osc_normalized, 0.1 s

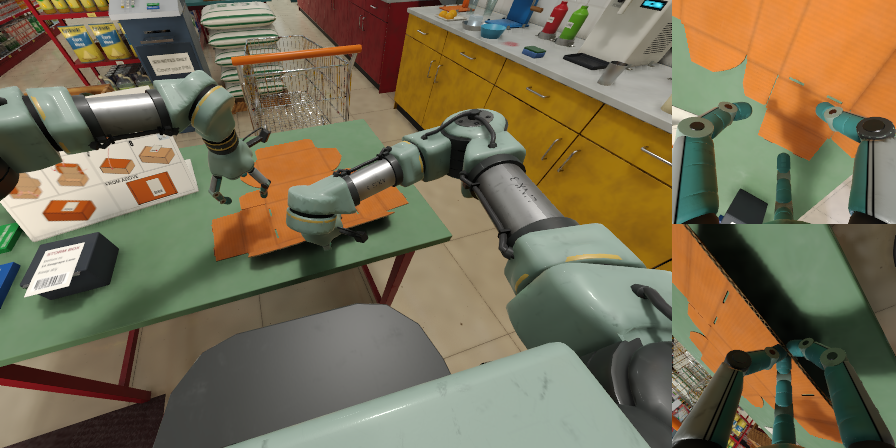R 481 -91 47, 46 -17 -87, -33 88 -35, 0, tips 0 -5 144, 11 5 146, -5 3 146. L 600 84 126, 23 0 -97, -48 -87 -11, 81, tips 0 49 147, 42 -24 146, -42 -25 146. Base. Camera 99 -20 544, 62 -16 -77, -25 -97 0

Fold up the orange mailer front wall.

[-0.023, 0.028, -0.001, -0.003, 0.001, -0.004, 0.54, 0.000, 0.000, 0.000, 0.000, 0.000, 0.000, 0.000, 0.000, 0.000, 0.000, 0.000, 0.000, 0.000, 0.000, 0.000, -0.15, 0.000, 0.000, 0.000, 0.000, 0.000, 0.000, 0.000, 0.000, 0.000, 0.021, -0.039, 0.004]
